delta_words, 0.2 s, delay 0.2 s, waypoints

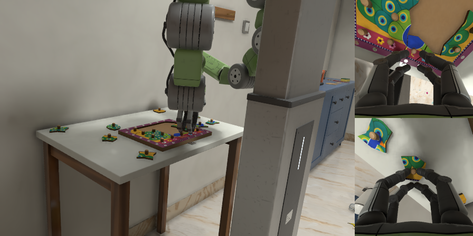R 100 325 1382, -1 100 0, -99 -1 -16, 11, tips 18 -13 147, 18 13 147, -18 7 148, -18 -6 148. L 57 318 1054, 0 100 0, 32 0 95, 20, tips 18 18 146, 18 -17 147, -18 -15 147, -18 16 146. Base. Camera 363, 2 26 97, 100 -7 0

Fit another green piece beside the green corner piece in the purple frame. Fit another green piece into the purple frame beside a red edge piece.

R left 28 up 26 near 32 ccw 6 close 11t500510496i500487495m500492495r500510494 L left 58 up 18 away 2 cw 1 open 1t500500500i500500500m500498500r500502500 B500500500
